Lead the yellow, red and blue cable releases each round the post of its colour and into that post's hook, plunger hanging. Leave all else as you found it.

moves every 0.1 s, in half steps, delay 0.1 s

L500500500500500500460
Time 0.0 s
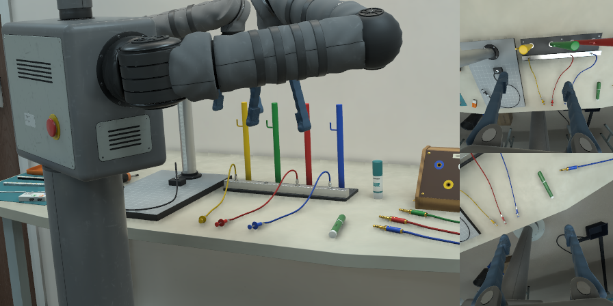C513 R522578646500600500574500433124e559528573 L501584741500600500574500433124e420534754

L491514481500494500460
L478538449501484498460
L465560422504476498500
L458568409504472498500
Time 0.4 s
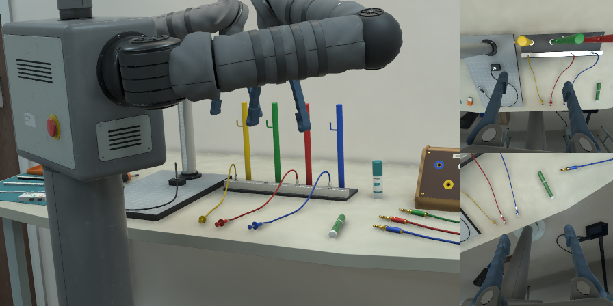C513 R522578646500600500574500433124e559528573 L500586738500600500576500435124e419535755

L456572405502472497460
L457574404501470498460
L457576404501472498460e501534498
L459576405501472498460e511536496
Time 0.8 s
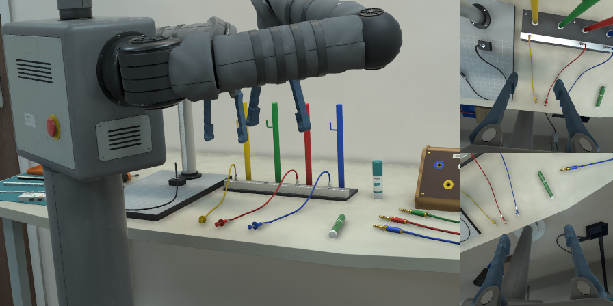C513 R522578646500600500574500433124e559528573 L492600720502600504587500451084e416538755

L459578407501472498460e515540493
L458580409503472500465
L459582410503472500500
L460582413503474500500
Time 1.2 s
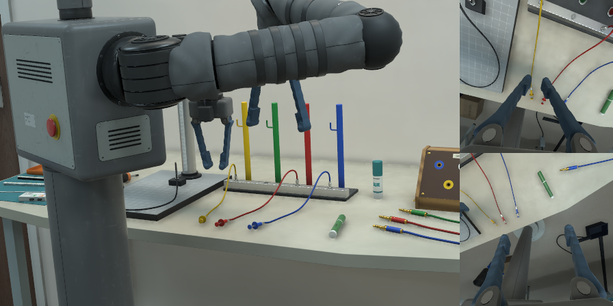C513 R522578646500600500574500433124e559528573 L485614705502600506594501466020e419545754

L466572428501478498500
L475554447501484498500
L483538463501490498500
L486528472501492498500
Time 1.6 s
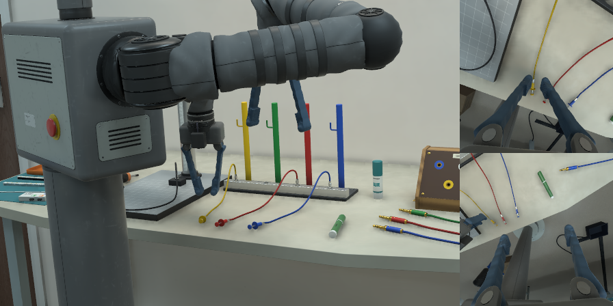C513 R522578646500600500574500433124e559528573 L480625693501600508598500478020e425551752

L489526472500492500500e519506491
L489526467500492500500e546440492
L493522480500494500500e556400492
L496512492e542412494
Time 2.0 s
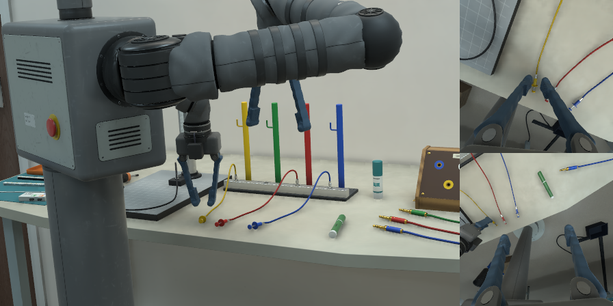C513 R521578646500600500574500433124e559528573 L478630688501600508598500483020e429551750

hold
hold
hold
L500500500
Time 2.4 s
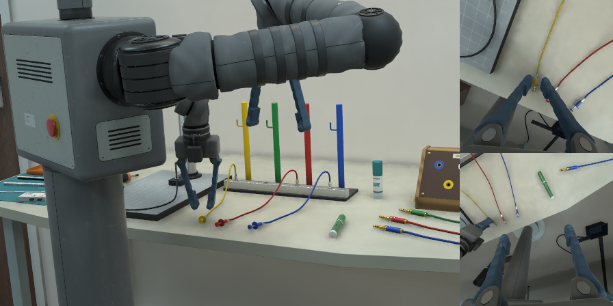C513 R522578646500600500574500433124e559528573 L477631687501600509599500484020e434540749

L500504500
L499522502
L497542500
L497548500
L498540499
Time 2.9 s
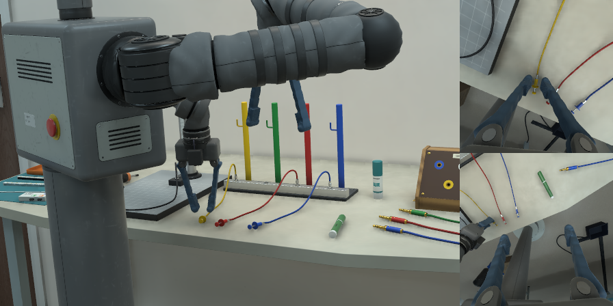C513 R522578646500600500574500433124e559528573 L477634688501600508599500484020e434542749

L500526500498500499500
hold
hold
L500506500500500500500
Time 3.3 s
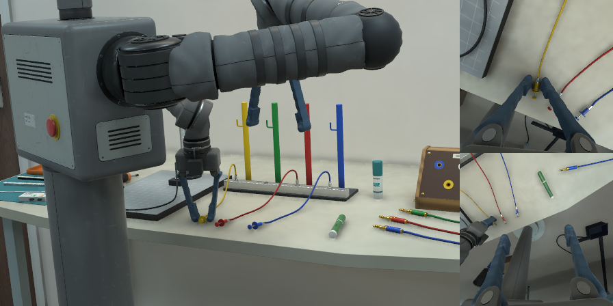C513 R521578646500600500574500433124e559528573 L477639687501600508599500484020e434546749

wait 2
L500506500500500500490
L500506500500500500490
L500506500500500500490
hold
L500504500500500500489
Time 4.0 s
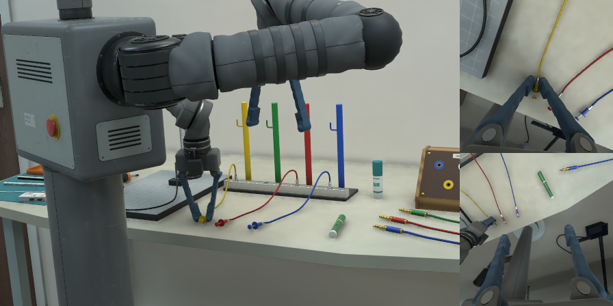C513 R522578646500600500574500433124e559528573 L477639687501600507599500484010e434546749

hold
hold
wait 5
L500484503
L501450508
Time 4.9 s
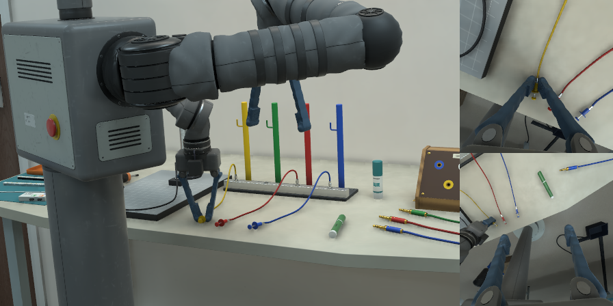C513 R522578646500600500574500433124e559528573 L477639687501600507599500484006e434546749

L507414515503502500500
L512388521504502501500
L522378531510506500500
L530376540517512497500
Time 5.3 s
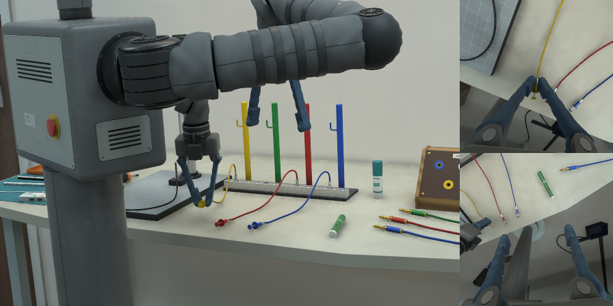C513 R522578646500600500574500433124e559528573 L478627690502600509599499483006e432537750

L538378550525520496500
L546384559529522494500e503410485
L551390570530522493500e495424486
L552398578530522493500e483438493
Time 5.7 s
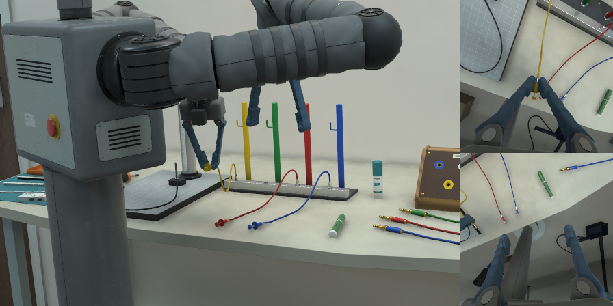C513 R522578646500600500574500433124e559528573 L484607697506598520596499474006e432520749

L553404586529522491500e474450498
L552410591527520490500e465464504
L552416598527520487500
L550420601527520487500
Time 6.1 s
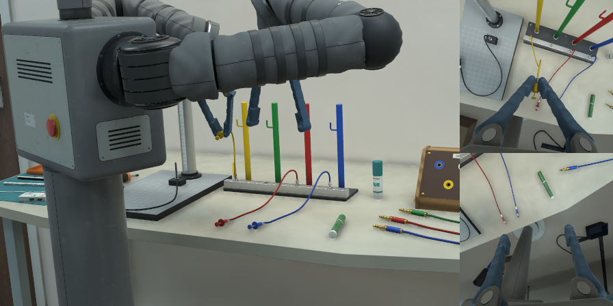C513 R522578646500600500574500433124e559528573 L493590711514593534592500461006e428511748

L540436584523516489500
L525460553515510493500
hold
hold
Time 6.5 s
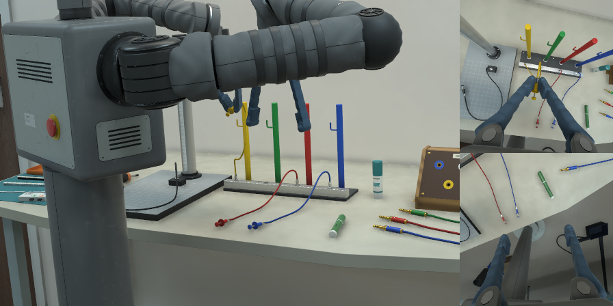C513 R522578646500600500574500433124e559528573 L500579726523587543588500453006e421509750

hold
hold
hold
hold
L520496537506500495500
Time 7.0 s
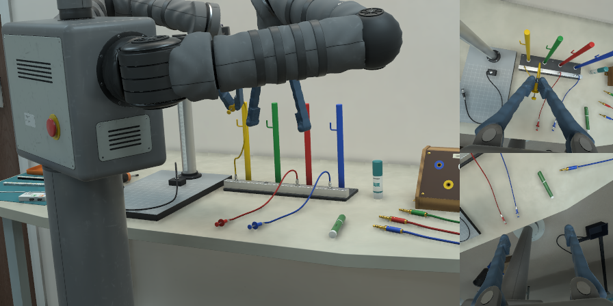C513 R522578646500600500574500433124e559528573 L500578726524586544588500452006e421509750

L541490575513500492500
L561488602516500492500
L569486608516500492500
L568486607513500492500
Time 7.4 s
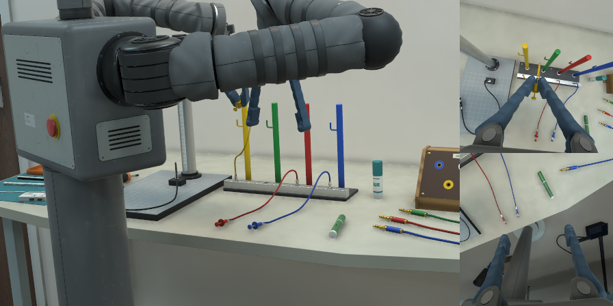C513 R522578646500600500574500433124e559528573 L506577736526583549588500452006e420512751

L558486607510500493500
L527486602
L495486594
L462492579
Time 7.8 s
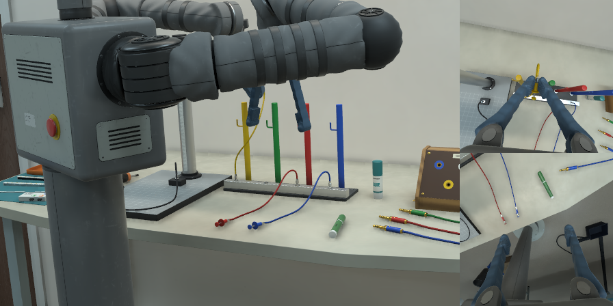C513 R522578646500600500574500433124e559528573 L515575752528580553588500453006e420517752

L442498562501502498500
L430512541
L426526523
L432540494
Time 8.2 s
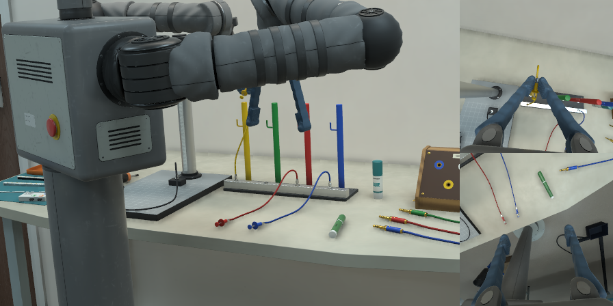C513 R522578646500600500574500433124e559528573 L507574765530579554588500452006e408520755

L443552466502498501500
L461556439506498499500
L477558421508500496500
L489556410512500494500
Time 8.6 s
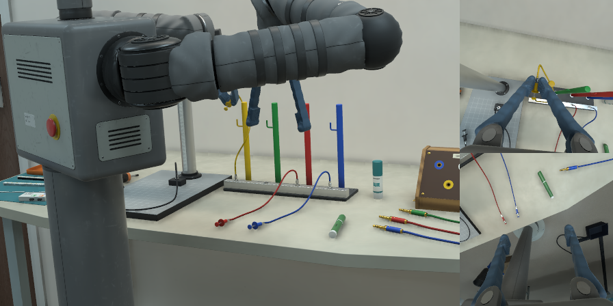C513 R522578646500600500574500433124e559528573 L497582762530578555588500452006e400524757

L498558409513500492500
L502566420517500490500
L502578437520500490500
L499588464521500488500
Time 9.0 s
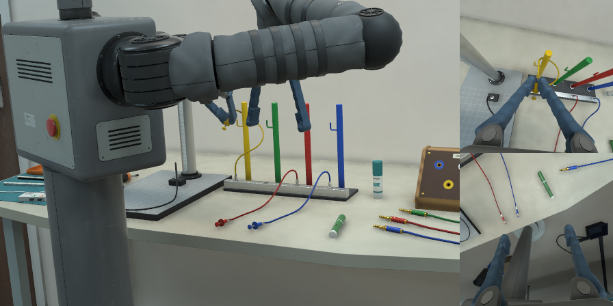C513 R522578646500600500574500433124e559528573 L496592747533572561588500452006e409527756

L496592492520500490500
L492590521517502490500
L492580544514502491500
L494566558512502491500e460560503
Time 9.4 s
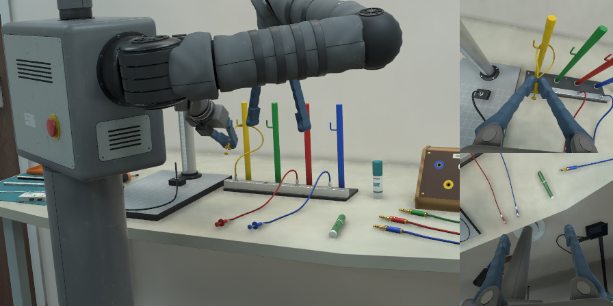C513 R522578646500600500574500433124e559528573 L496607744537562569588501452006e417538755

L498552563509500494500
L500534547
hold
hold
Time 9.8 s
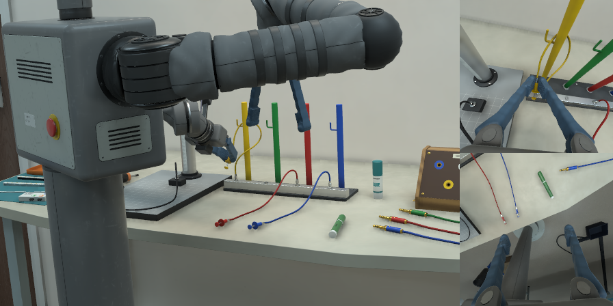C513 R522578646500600500574500433124e559528573 L495617753539556573588500452006e412546756

hold
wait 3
L500500500500500500524
hold
hold
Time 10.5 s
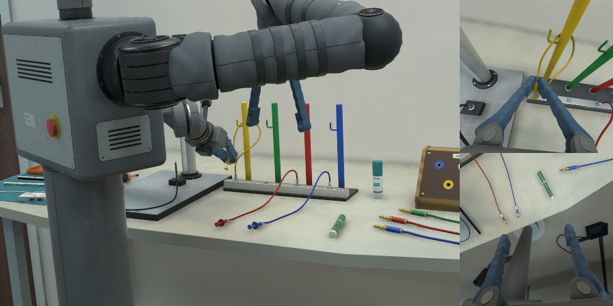C513 R522578646500600500574500433124e559528573 L495617754540556573588500452006e411546756

hold
hold
hold
hold
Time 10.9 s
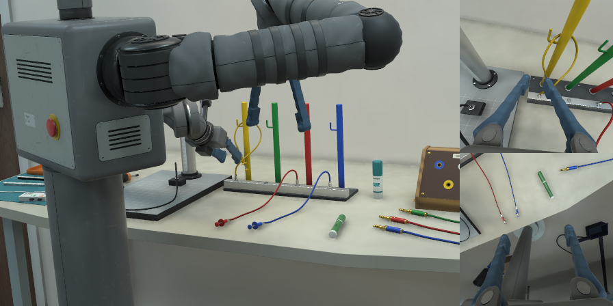C513 R522578646500600500574500433124e559528573 L495617754540556573588500452030e411546756

hold
hold
hold
hold
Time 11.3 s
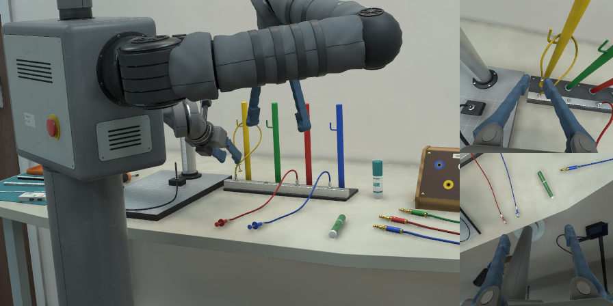C513 R522578646500600500574500433124e559528573 L495617754540556573588500452030e411546756

hold
hold
hold
hold
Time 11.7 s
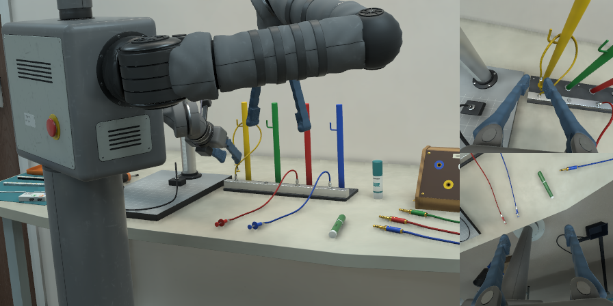C513 R522578646500600500574500433124e559528573 L495617754540556573588500452030e411546756

hold
R511500466 L481482469487500508490
R520500433 L463466435475500514500
R527500406 L454456401464500518500e492454504
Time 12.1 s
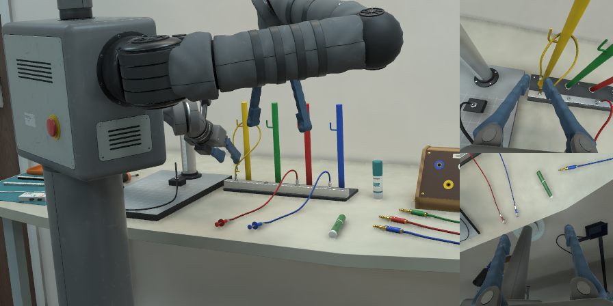C513 R522578644500600500574500433124e559528572 L494616752538560570588500452030e410546756

R528500401 L457462384463500520500e514452501
R530500403 L471482371465502521500e549460494
R526500407 L485502362467502521500
R519500434 L499522360471502519500
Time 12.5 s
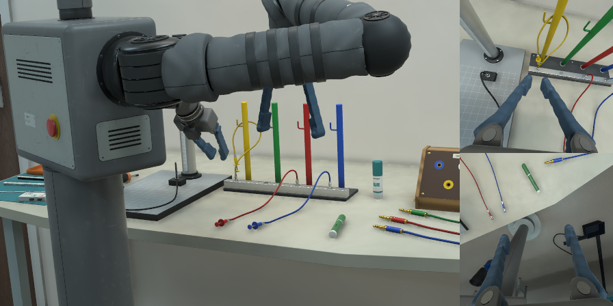C513 R527578627500600501574501433124e558528553 L487611732532577556587499451020e411539756

L508536362475504517500
L514548363477504515500
R501500498 L514554366477504515500
L513558368475504514500
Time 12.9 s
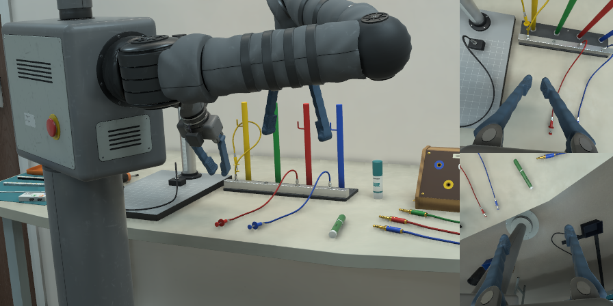C513 R529578621500600500574500433124e556528543 L488616712526585545586500449020e429538751

L510558368474504515500
L508560372475504514500
L504554381477504515500
L500538416483502510500
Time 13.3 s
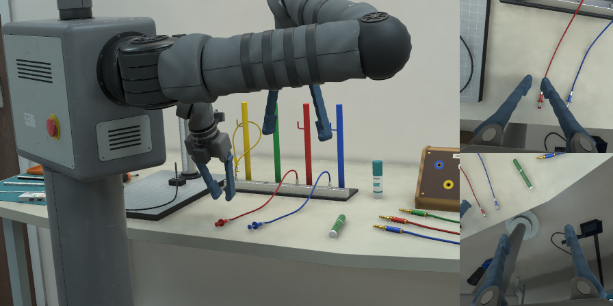C513 R529578621500600500574500433124e556528543 L490627687518593531585501448020e445544743

hold
L501506486
hold
hold
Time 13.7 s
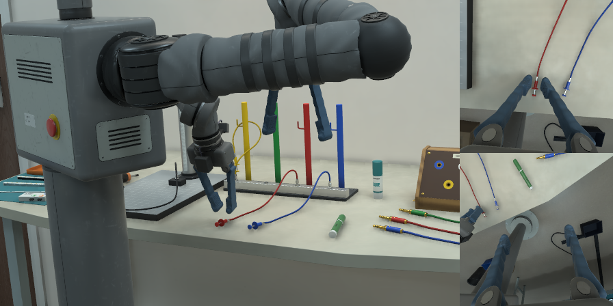C513 R529578621500600500574500433124e556528543 L490630679515596525585501447020e451549738

hold
L499522502
L500540500e491540498
L499548502
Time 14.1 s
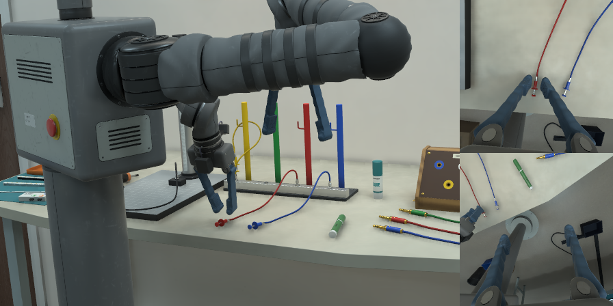C513 R529578621500600500574500433124e556528543 L490632679515596525585500447020e451549738

L500538500
L500524500
hold
hold
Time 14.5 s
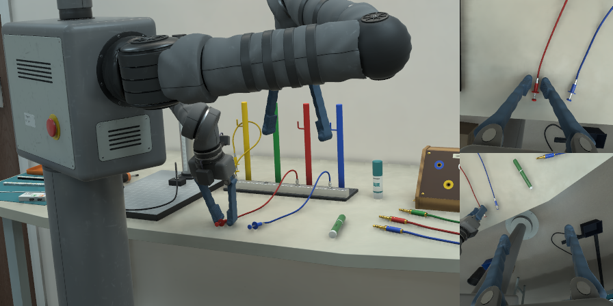C513 R529578621500600500574500433124e556528543 L490638679515596525585500447020e450556738

hold
L500504500500502500490
L500504500500502500490
L500504500500500500490
hold
L500502500500500500490
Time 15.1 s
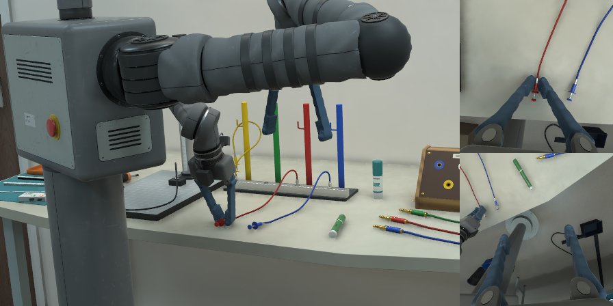C513 R529578621500600500574500433124e556528543 L490638679515596525585500447010e450556738

hold
hold
hold
hold
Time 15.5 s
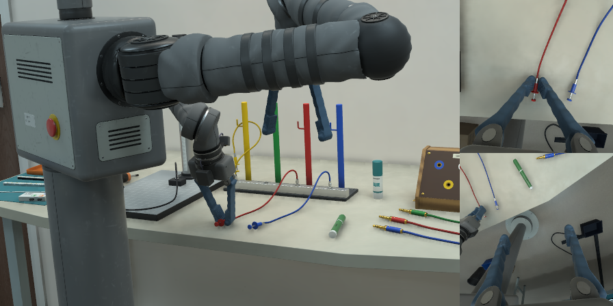C513 R529578621500600500574500433124e556528543 L490638679515596525585500447007e450556738

hold
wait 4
L500484503
L504452508501500498500
L513418512502500497500
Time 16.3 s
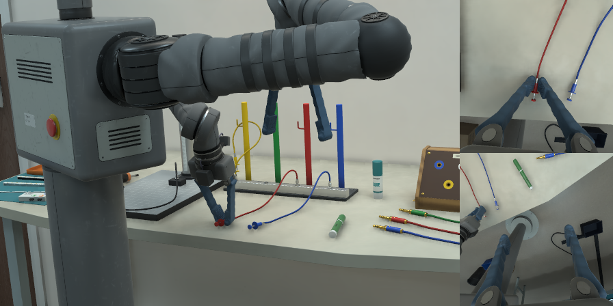C513 R529578621500600500574500433124e556528543 L490638679515596525585500447006e450556738

L524394515504498498500
L538386516507498498500
L555386516508498496500e523406489
L569392518510498497500e523416485
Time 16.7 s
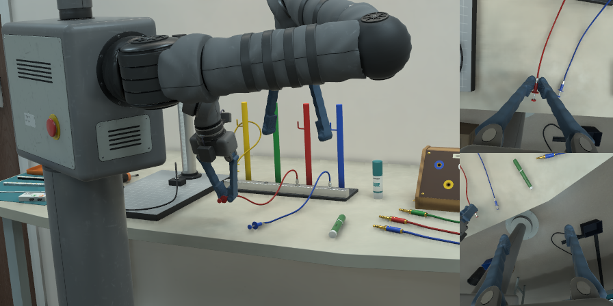C513 R529578621500600500574500433124e556528543 L494622681517595527585499447006e451542739

L579398521510496497500e523426479
L587404524509496494500
L592410531510496493500
L593416539510496493500
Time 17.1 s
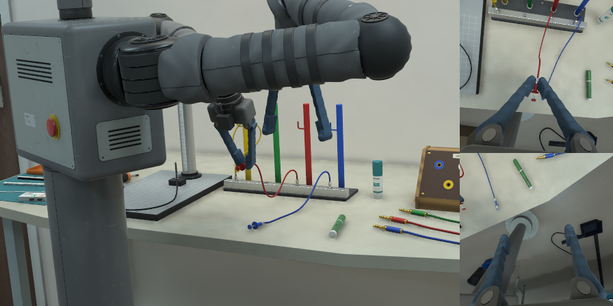C513 R529578621500600500574500433124e556528543 L506605685519593532586501449006e455529736

L594422547510496493500e513464482
L592426553510498493500e511476486
L592430561510498493500e511484486
L591432565510498493500e512486487
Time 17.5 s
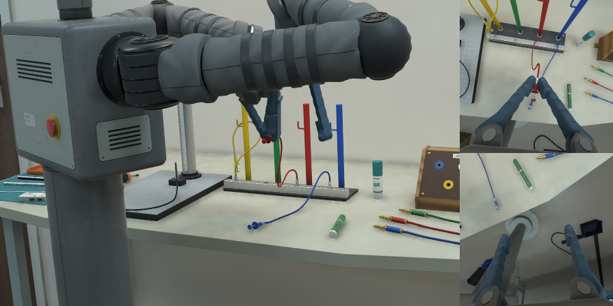C513 R529578621500600500574500433124e556528543 L522591692521590537587500451006e458522733

L592434568512498494500e513490485
L574446557510498493500
L544468538
L518486516
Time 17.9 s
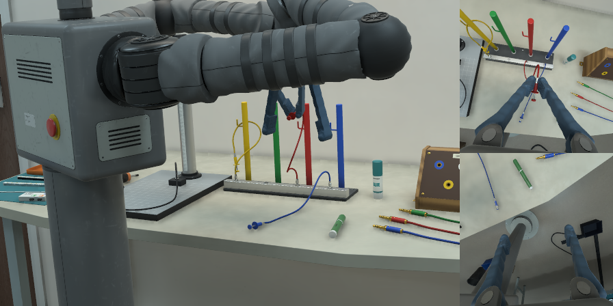C513 R529578621500600500574500433124e556528543 L537580703523588543588501452006e460519730

hold
hold
L500500500
L502500507503500500500
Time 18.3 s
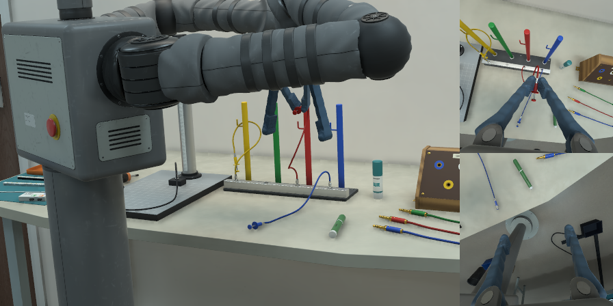C513 R529578621500600500574500433124e556528543 L540578705524586544588500452006e460519730

L520498540508500496500
L541494580513500492500
L560492607516500492500
L572490615514500491500
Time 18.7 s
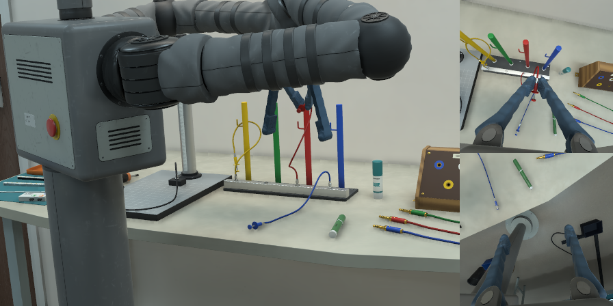C513 R529578621500600500574500433124e556528543 L544578713526584548588500452006e460521731

L567490614513500492500
L550488614
L514486605506502495500
L481488593
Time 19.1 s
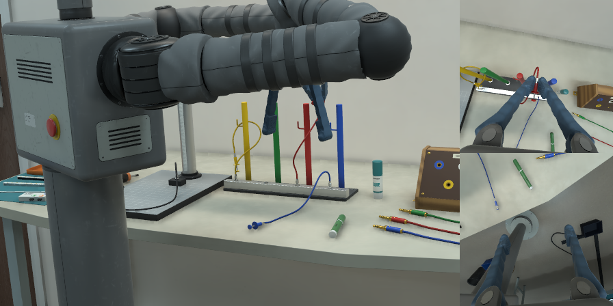C513 R529578621500600500574500433124e556528543 L554576732528580553588501452006e460526731

L450496575
L432506554
L425522524
L425536497
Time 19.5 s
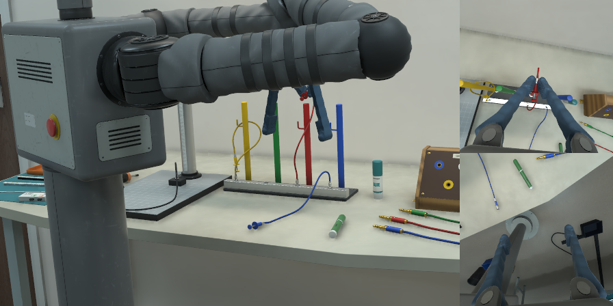C513 R529578621500600500574500433124e556528543 L548575743530578554587500451006e450527739

L437550464502498501500
L455556437506498499500
L475556412510498497500
L491552401512500494500
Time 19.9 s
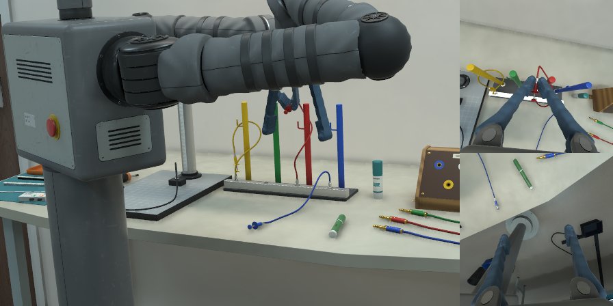C513 R529578621500600500574500433124e556528543 L536583738531577556588500452006e444529744

L500558406517500490500
L502570420520500490500
L499584447521500488500
L497594478521500488500
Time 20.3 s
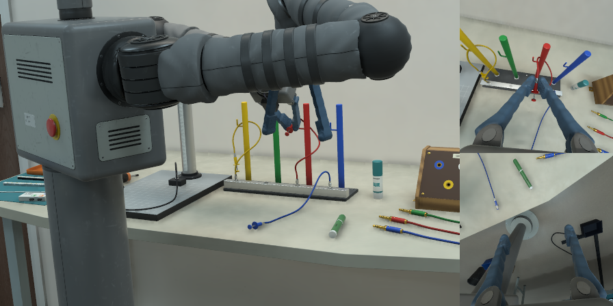C513 R529578621500600500574500433124e556528543 L536594723535569563588500452006e452532739

L492594514520500490500
L490588540517500490500
L493574560513502492500
L497558565510502493500
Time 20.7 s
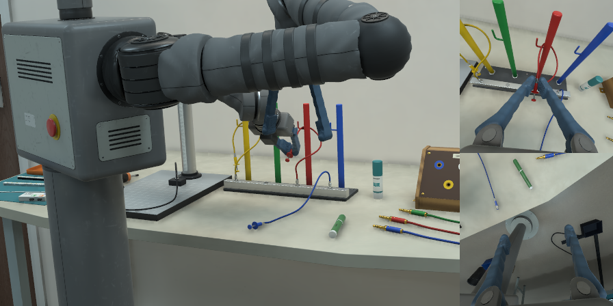C513 R529578621500600500574500433124e556528543 L535609725538559571588500453006e456542736

L500536550
hold
hold
hold
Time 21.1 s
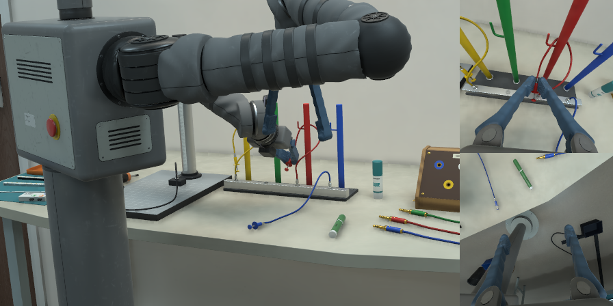C513 R529578621500600500574500433124e556528543 L535615732540556573588500452006e452548738

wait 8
L500500500500500500524
hold
hold
hold
hold
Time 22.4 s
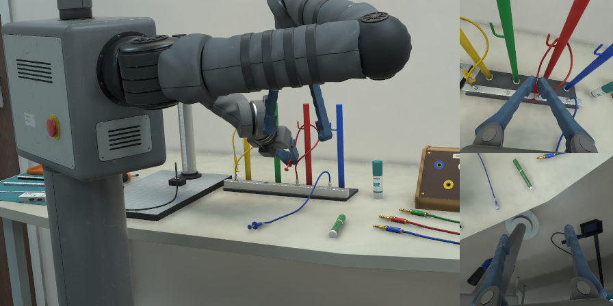C513 R529578621500600500574500433124e556528543 L535615732540556573588500452009e452548738

hold
hold
hold
hold
